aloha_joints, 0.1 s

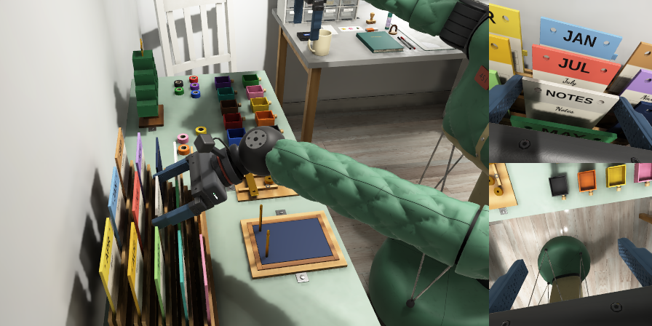R joints 107 52 -78 119 -68 106 -108, 608 -206 314, 0 0 -100, 0 -100 0, 110. L joints 94 42 -95 96 -148 51 -107, 1022 189 168, 90 -7 -42, -8 -100 0, 110. Torso joints 522. Camera 1006 752 684, -19 -76 -62, -97 24 1
[1.639, 0.741, -1.666, 1.668, -2.588, 0.894, -1.864, 1.00, 1.864, 0.908, -1.363, 2.085, -1.192, 1.852, -1.891, 1.00, 0.522]

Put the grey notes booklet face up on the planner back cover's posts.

[1.639, 0.740, -1.667, 1.668, -2.588, 0.894, -1.864, 0.91, 1.864, 0.908, -1.363, 2.085, -1.193, 1.851, -1.891, 1.00, 0.523]
